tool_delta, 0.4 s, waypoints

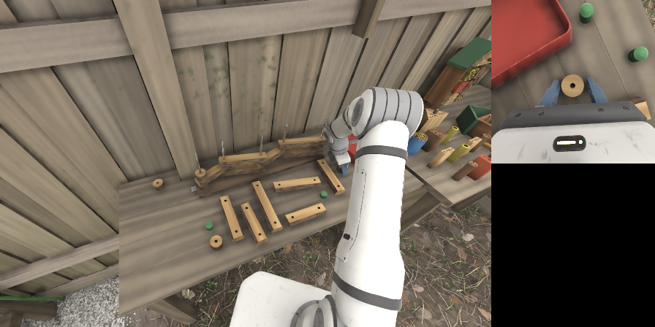R 427 691 601, 42 91 1, 3 0 -100, 54. Base. Head 16 48. Camera 713, 0 74 67, 100 0 0

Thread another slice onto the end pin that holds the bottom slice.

R500500500500500500473 B500500500 E499500
